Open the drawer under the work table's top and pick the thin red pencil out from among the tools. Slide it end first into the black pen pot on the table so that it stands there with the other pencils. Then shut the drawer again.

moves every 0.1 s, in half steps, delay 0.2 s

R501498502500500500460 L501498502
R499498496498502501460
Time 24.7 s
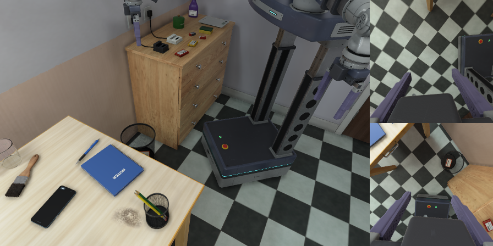C544 R453607486500600500475500597080e474544500 L610607383500600500475500597080e614544408

R498498486494504500460
R499498469487510500460
R498496453481514500460
R495494439477518501464
R495490432475520500500
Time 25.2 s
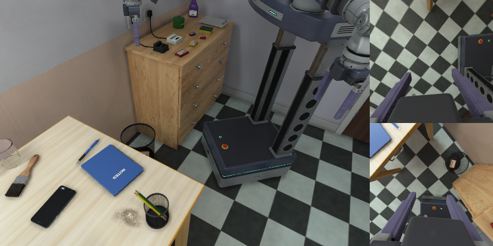C544 R452607479500600492482508598051e474544499 L610607383500600500475500597080e614544408

R495486430473522500500
R494484428471522501500
R495480430473520500500
R493478431473520500500
R492476429473522500500
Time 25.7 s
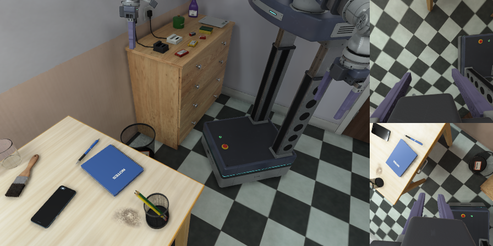C544 R451604460495595468501532595024e474544494 L610607383500600500475500597080e614544408

R494472428471522501500
R494468428471522501500
R493468431473522502500
R492466433473520502500
R492462433473520500500
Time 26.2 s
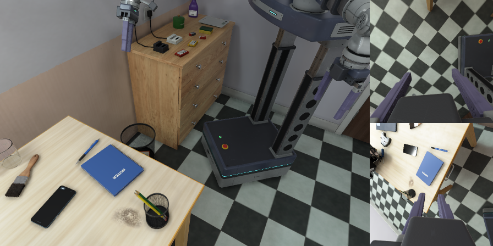C544 R449597440486584447519555581024e478544488 L610607383500600500475500597080e614544408

R492462435473520500500
R493462439475520501500
R495468451479516500500
R496476468485510500500
R497486484492506500500
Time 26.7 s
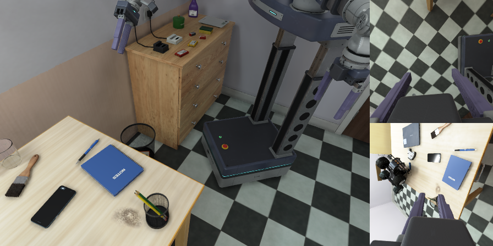C544 R447588423475570433532572562024e482544481 L610607383500600500475500597080e614544408

hold
hold
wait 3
R500496506
hold
hold
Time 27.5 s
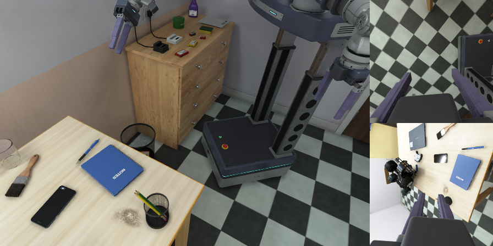C544 R447586420473567431533574559024e483544480 L610607383500600500475500597080e614544408

R499498503
hold
R499498503
R499502503 L499502503
R499508503 L499508503
R499514503e500516500 L499514503e500516500
R501520502e500524500 L501520502e500524500
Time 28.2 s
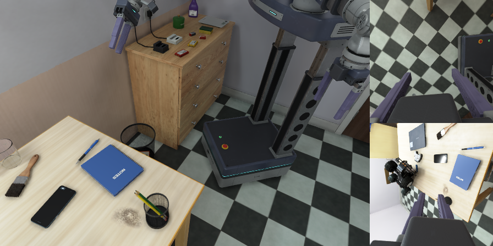C544 R447587421473567431533574559024e483545480 L610608383500600500475500597080e614545408

R501528502e501530502 L501528502e500530500
R501534502e500538500 L501534502e500538500
R499540503e500540500 L499540503e500540500
R499546503e499544498 L499546503e500544500
R499552504e497544497 L499552503e500544500
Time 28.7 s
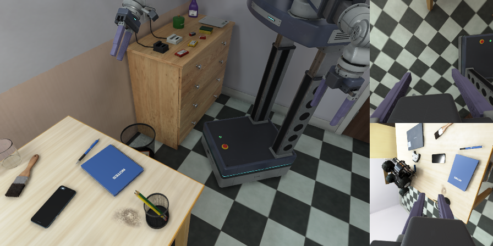C544 R447595421473567431533574559024e483554480 L610616383500600500475500597080e614554408

R501554504e499544496 L501556502e500544500
R501550502e499544496 L501554502e500544500
R501548502e499544498 L501554502e500544500
R501546502e500544500 L499552503e501544502
R501548502e499544498 L499554503e501544502
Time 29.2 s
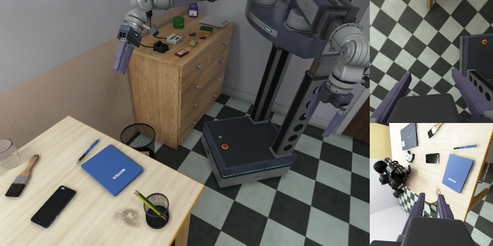C544 R447608421473568432534573560024e483567480 L610628383500600500475500597080e614567408

R499548503e497544499 L499554503e501544502
R499548503e498544501 L501554502e501544502
R499548503e500544500 L501554502e501544502
R501546502e500544500 L501554502e501544502
R501548502e500544500 L499554503e501544502
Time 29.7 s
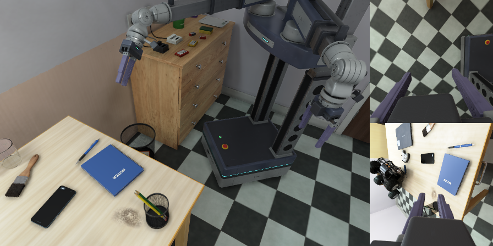C544 R446621421473568432534573560024e482579480 L610641383500600500475500597080e614579408

R501548502e500544500 L499554503e501544502
R499550503e500544500 L501556502e501544502
R499550503e498544501 L501556502e501544502
R501546502e501544502 L501552502e501544502
R501546504e501544502 L499554503e501544502
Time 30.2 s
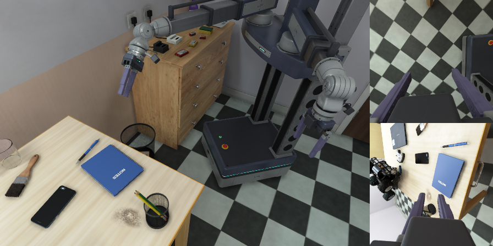C544 R446633421473569432534572560024e482592479 L610653383500600500475500597080e614592408

R501548504e500544500 L499554503e501544502
R499548503e497544499 L499554503e500544500
R498548501e497544499 L501554502e500544500
R499548503e497544499 L501554502e500544500
R501546502e500544500 L501554502e500544500
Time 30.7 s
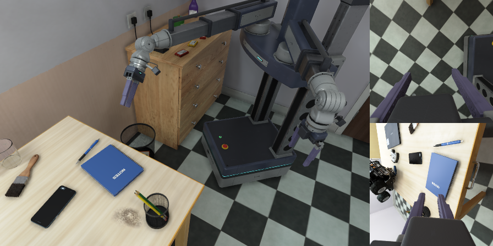C544 R447646421473568432534573560024e482604479 L610666383500600500475500597080e614604408

R501546502e500544500 L501554502e500544500
R501548502e499544498 L501556502e500544500
R501548502e500544500 L499554503e500544500
R501546502e500544500 L499554503e500544500
R499546503e498544501 L501552502e500544500
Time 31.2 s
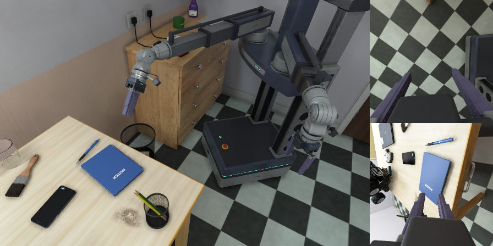C544 R447658421473568432534573560024e483617480 L610678383500600500475500597080e614617408

R499548503e497544499 L501554502e500544500
R499548503e497544499 L501554502e500544500
R501550502e499544498 L498556501e500544500
R501548502e500544500 L498554501e500544500
R501546502e500544500 L501552502e500544500
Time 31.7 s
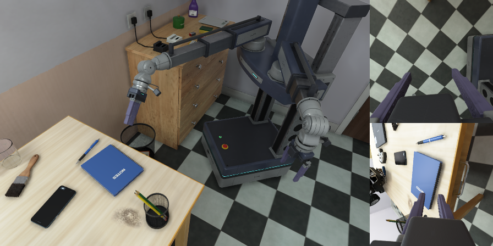C544 R446671421473568432534573560024e482629480 L610691383500600500475500597080e614629408

R501540502e501544502 L501548502e501544502
R499536503e501544504 L501542502e500544500
R499528503e499536504 L499532503e500536500
R499520503e500524500 L499520503e500524500
R501510502e500514500 L501510502e500514500
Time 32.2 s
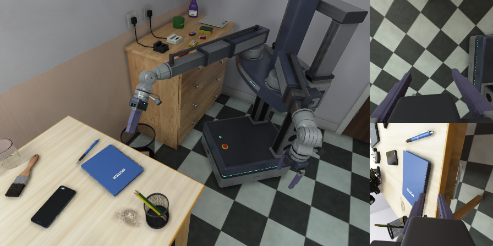C544 R447682421473567431533574559024e483641480 L610703383500600500475500597080e614641408

R500504500e500508500 L500504500e500508500
hold
hold
hold
R501502502 L501502502
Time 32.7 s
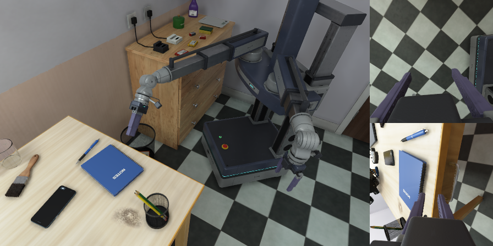C544 R447685421473567431533574559024e483643480 L610705383500600500475500597080e614643408

R501514502e501516502 L501514502e501516502
R499530503e500532500 L501530502e501532502
R499544503e497542499 L499544503e500542500
R499552503e497544497 L499552503e500544500
R501552502e498544494 L501554502e500544500
R501550502e499544496 L500554500e500544500
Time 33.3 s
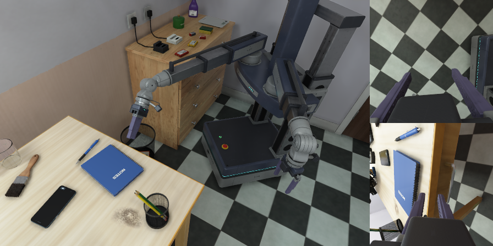C544 R446692421473568431533573559024e483651480 L610713383500600500475500597080e614651408

R501548502e499544498 L500554500e500544500
R500546500e499544498 L501552502e500544500
R500540500e501544502 L501548502e501544502
R501526502e502536506 L499532503e500536500
R499510503e501516504 L498514501
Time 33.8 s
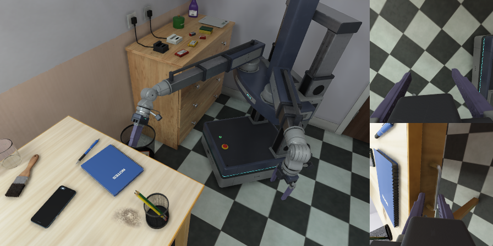C544 R447705421473568432534573559024e483664480 L610725383500600500475500597080e614664408

R499498503
hold
L501496502
hold
R500498500
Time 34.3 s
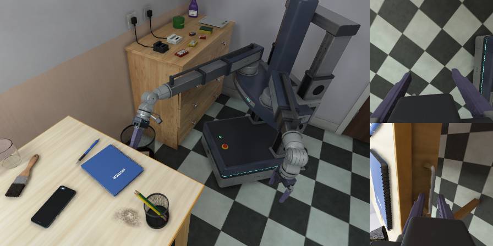C544 R446708421473567431533574558024e483666480 L610729383500600500475500597080e614666408

R499502496502500499500
R496508493505500496500
R494514487509500495500
R493520483513500494500
R492522482514500491500
R493520483514498491500
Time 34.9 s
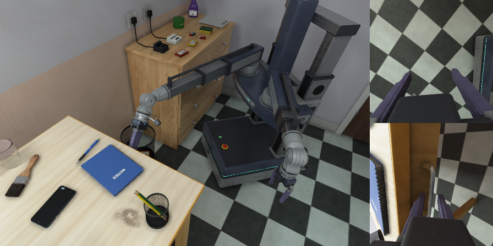C544 R445711418475572436536569563024e480666475 L610729383500600500475500597080e614666408

R496514489511500494500
R498508494507500496500
hold
hold
R499498503500500500476
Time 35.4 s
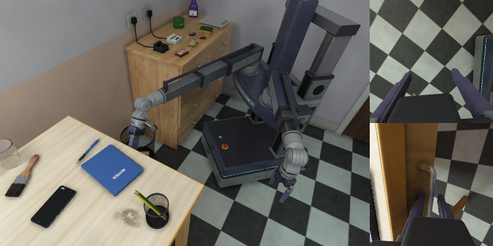C544 R444715415479578442539562569024e476666468 L610729383500600500475500597080e614666408

hold
hold
R501496502
hold
hold
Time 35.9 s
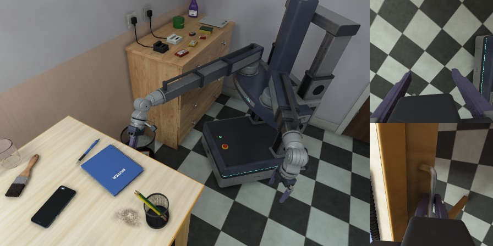C544 R444715415479578442538562569010e476666468 L610729383500600500475500597080e614666408

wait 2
R506498513
R515498527
R528498550
R537498566
R543498577
R544498579
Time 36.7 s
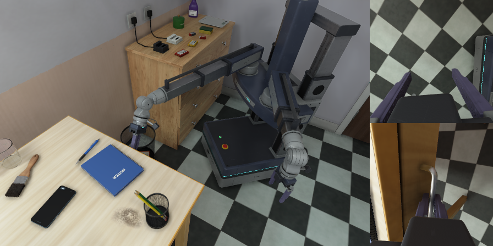C544 R448715421479578441538562569010e481666477 L610729383500600500475500597080e614666408

R544498580
R544498580
R546498580
R546498580
R544498579
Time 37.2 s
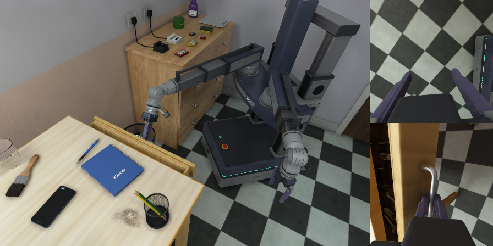C544 R460715442479578441538562569010e494666497 L610729383500600500475500597080e614666408

R544498579
R543498577
R544498579
R542498575
R538498568
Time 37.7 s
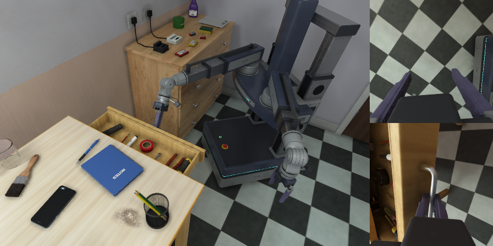C544 R471715463479578441538562569010e507666517 L610729383500600500475500597080e614666408

R529500552
R518500532500502500522
R509500514
hold
hold
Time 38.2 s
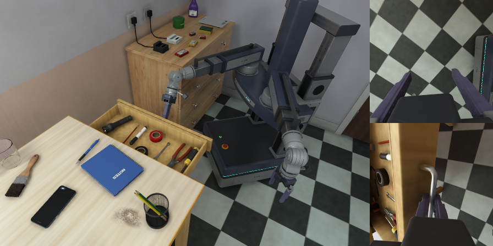C544 R479715477478578442538562569010e514666527 L610729383500600500475500597080e614666408

hold
R500498500
hold
R497498499
hold
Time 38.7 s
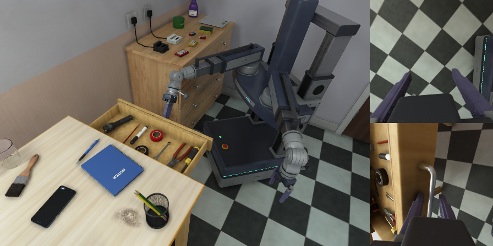C544 R480715477478578442539562569032e514666527 L610729383500600500475500597080e614666408

R498500501
R499500504
R502498506
R504498505
R501498504
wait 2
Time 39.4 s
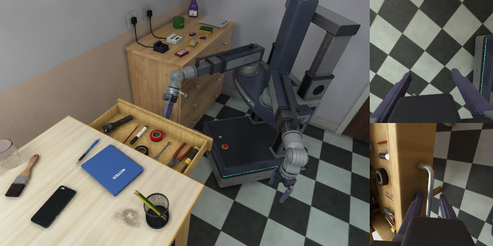C544 R480715478478578442539562568032e515666528 L610729383500600500475500597080e614666408

R501500502
R501498502
R500492500e500492500 L501490502e500492500
R498478501e497478499 L501476502e500478500
R501462502e500464500 L500460500e500464500
R501450502e501456504 L500448500e500456500
R500442500e502454506 L498440501e500454500
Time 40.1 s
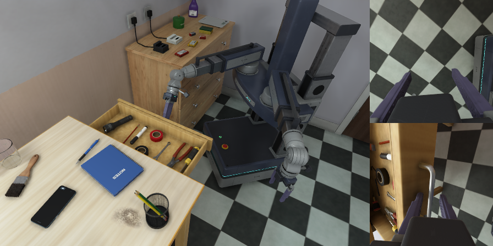C544 R480712478478578442539562569032e515662528 L610726383500600500475500597080e614662408

R498444501e501456504 L499440503e500456500
R499446503e501456502 L501442502e500456500
R501448502e501456502 L500442500e500456500
R500448500e500458500 L500442500e500458500
R500450500e500456500 L498442501e500456500
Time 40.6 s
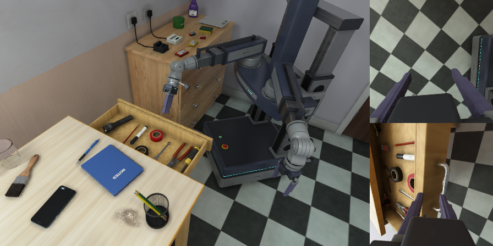C544 R480698478478577440538563568032e515649529 L610713383500600500475500597080e614649408

R498450501e500456500 L499442503e501456502
R499456503e497456497 L501450502e501456502
R501468502e496464495 L501462502e500464500
hold
hold
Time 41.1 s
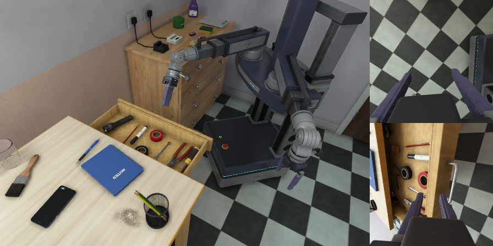C544 R480687478478578441539562568032e515637528 L610700383500600500475500597080e614637408

hold
hold
hold
R499500503503496501494 L483496505500498500460
R499502504505490503500 L464496511500494500460
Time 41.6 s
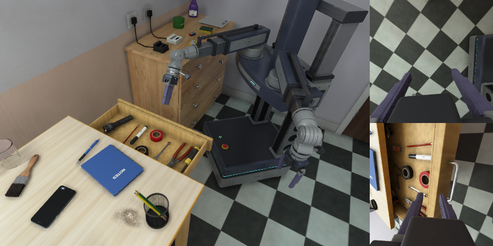C544 R480686478478578442539562569032e515637528 L610700383500600500475500597080e614637408

R502504506507482508500 L438498522500490500460
R502506508510476512500 L415498529500488500500
R504508511512472513500 L401498533500486500500
R504508511512468513500 L399498532500486500460
R504508511513468515500 L397498532501484502460
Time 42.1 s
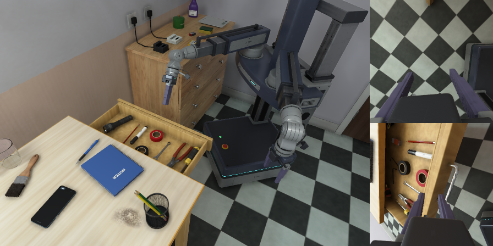C544 R481688480482581444521558579026e513637528 L592700389501600500466500594062e599637413

R502508512513470515500 L396498535501484502467
R501508510512470513500 L394498536501484502500
R501510510512470513500 L394498536498484501500
R504508511512470513500 L395498533498486501500
R504508511513468515500 L396498535501484502500
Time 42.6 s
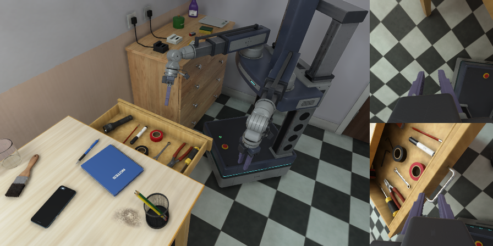C544 R481690483487586450489549586026e511637527 L563700398501600500452501588020e576637420

R502508512513468515500 L396498535501484502500
R504508511513470515500 L395498533501484502500
R504508511513470515500 L393498534501484502500
R501506510512470513500 L396498535501484502500
R502506512512470513500 L398498534500486500500
